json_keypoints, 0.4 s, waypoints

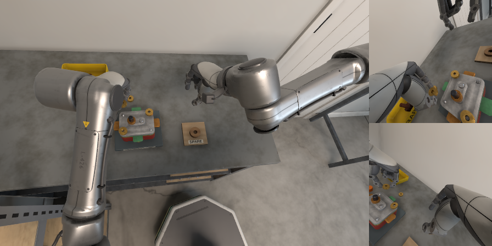R 581 25 1048, 3 17 -99, 100 2 3, 23, tips 14 24 134, 16 78 136, 7 47 80, -11 44 71. L 642 227 981, 1 1 -100, -73 68 -1, 9, tips 16 -33 134, 18 -69 135, 7 -48 68, -11 -46 61. Base. Camera 329 208 1506, 33 -26 -91, -32 -93 15
{"right": {"points": [578.1, 4.5, 1166.3, 559.9, 24.1, 1047.4, 602.6, 25.1, 1048.7], "thumb": [14.1, 23.6, 134.4], "index": [16.2, 78.2, 135.7], "middle": [6.8, 46.8, 79.8], "ring": [-10.6, 43.6, 71.1]}, "left": {"points": [640.5, 226.7, 1100.8, 631.3, 237.5, 980.7, 652.8, 217.4, 980.9], "thumb": [15.7, -33.1, 133.5], "index": [17.8, -69.0, 135.4], "middle": [7.1, -48.4, 67.8], "ring": [-10.7, -46.0, 60.6]}, "base": [0.0, 0.0, 0.000]}

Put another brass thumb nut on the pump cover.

{"right": {"points": [578.4, 4.7, 1166.2, 560.3, 24.4, 1047.3, 602.8, 25.3, 1048.6], "thumb": [14.3, 23.8, 134.4], "index": [16.0, 77.7, 135.6], "middle": [6.7, 47.1, 79.2], "ring": [-10.6, 43.6, 71.2]}, "left": {"points": [619.6, 234.6, 1094.0, 612.3, 242.0, 974.1, 626.9, 228.3, 974.0], "thumb": [17.7, -51.8, 127.7], "index": [20.0, -49.9, 129.1], "middle": [7.1, -48.5, 67.5], "ring": [-10.7, -45.6, 60.7]}, "base": [0.0, -0.1, 0.000]}
